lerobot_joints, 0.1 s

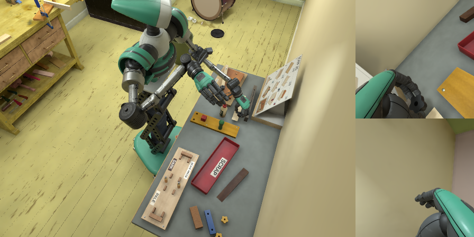R joints 83 66 -56 133 -163 103 -79, 479 -297 610, 81 -14 -57, 32 -71 63, 96, tips 15 -12 123, 21 106 124, 4 106 125, -13 107 122, -28 104 102. L joints 29 16 -38 81 17 -61 21, 553 80 93, 0 0 -100, -97 25 0, 28, tips 15 -25 125, 24 -68 126, 6 -68 125, -10 -42 56, -22 -41 51. Torso joints 452. Base. Camera 593 -984 1375, -25 54 -81, 91 42 0
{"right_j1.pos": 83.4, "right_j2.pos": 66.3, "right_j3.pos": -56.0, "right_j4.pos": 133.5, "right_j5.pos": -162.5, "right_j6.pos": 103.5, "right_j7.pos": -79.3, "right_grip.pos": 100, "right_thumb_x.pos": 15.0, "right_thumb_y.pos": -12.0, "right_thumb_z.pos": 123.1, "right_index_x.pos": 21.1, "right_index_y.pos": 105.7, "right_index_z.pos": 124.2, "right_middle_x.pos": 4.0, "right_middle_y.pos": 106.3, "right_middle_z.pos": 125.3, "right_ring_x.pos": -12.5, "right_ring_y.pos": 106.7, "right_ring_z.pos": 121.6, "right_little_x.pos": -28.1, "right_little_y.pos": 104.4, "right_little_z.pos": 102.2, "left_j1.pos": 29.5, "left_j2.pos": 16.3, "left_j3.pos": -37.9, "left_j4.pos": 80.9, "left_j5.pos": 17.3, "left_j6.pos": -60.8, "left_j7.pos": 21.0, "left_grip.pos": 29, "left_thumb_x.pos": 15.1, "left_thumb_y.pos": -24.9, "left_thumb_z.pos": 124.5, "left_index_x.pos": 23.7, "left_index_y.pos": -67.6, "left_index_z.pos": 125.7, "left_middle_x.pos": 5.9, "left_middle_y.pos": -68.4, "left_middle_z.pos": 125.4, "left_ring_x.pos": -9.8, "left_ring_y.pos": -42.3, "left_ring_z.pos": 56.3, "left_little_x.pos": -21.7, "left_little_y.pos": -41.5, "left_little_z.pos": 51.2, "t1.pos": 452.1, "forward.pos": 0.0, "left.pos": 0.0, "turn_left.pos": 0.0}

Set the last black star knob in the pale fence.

{"right_j1.pos": 83.4, "right_j2.pos": 66.2, "right_j3.pos": -56.0, "right_j4.pos": 133.5, "right_j5.pos": -162.6, "right_j6.pos": 103.5, "right_j7.pos": -79.3, "right_grip.pos": 100, "right_thumb_x.pos": 14.9, "right_thumb_y.pos": -12.0, "right_thumb_z.pos": 123.1, "right_index_x.pos": 21.1, "right_index_y.pos": 105.6, "right_index_z.pos": 124.3, "right_middle_x.pos": 3.9, "right_middle_y.pos": 106.3, "right_middle_z.pos": 125.3, "right_ring_x.pos": -12.6, "right_ring_y.pos": 106.7, "right_ring_z.pos": 121.6, "right_little_x.pos": -28.2, "right_little_y.pos": 104.3, "right_little_z.pos": 102.2, "left_j1.pos": 27.3, "left_j2.pos": 19.1, "left_j3.pos": -33.7, "left_j4.pos": 83.2, "left_j5.pos": 13.6, "left_j6.pos": -63.3, "left_j7.pos": 27.7, "left_grip.pos": 14, "left_thumb_x.pos": 16.0, "left_thumb_y.pos": -36.5, "left_thumb_z.pos": 122.3, "left_index_x.pos": 22.9, "left_index_y.pos": -61.7, "left_index_z.pos": 124.4, "left_middle_x.pos": 5.9, "left_middle_y.pos": -62.2, "left_middle_z.pos": 123.5, "left_ring_x.pos": -10.1, "left_ring_y.pos": -41.7, "left_ring_z.pos": 56.3, "left_little_x.pos": -21.3, "left_little_y.pos": -41.5, "left_little_z.pos": 51.1, "t1.pos": 452.1, "forward.pos": 0.0, "left.pos": 0.0, "turn_left.pos": 0.0}
